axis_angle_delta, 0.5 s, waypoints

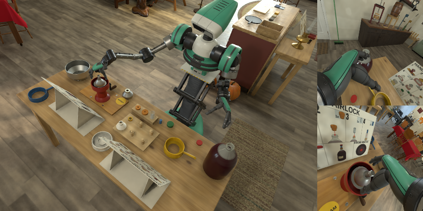R 614 -507 221, 0 0 -100, 55 -84 0, 91, tips 15 -6 125, 24 100 125, 6 100 125, -9 40 66, -21 39 60. L 498 353 340, 79 -14 -59, -17 -99 0, 96, tips 15 12 123, 21 -106 124, 4 -106 125, -13 -107 122, -28 -104 102. Base. Camera 1277 440 1182, -57 -35 -74, -60 79 9

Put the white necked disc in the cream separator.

right position: 0.0 0.0 4.3; gripper: 9.1; thumb: 0.0 0.0 0.0; index: 0.0 0.0 0.0; middle: 0.0 0.0 0.0; ring: 0.0 0.0 0.0; little: 0.0 0.0 0.0
left position: 0.0 0.0 0.0
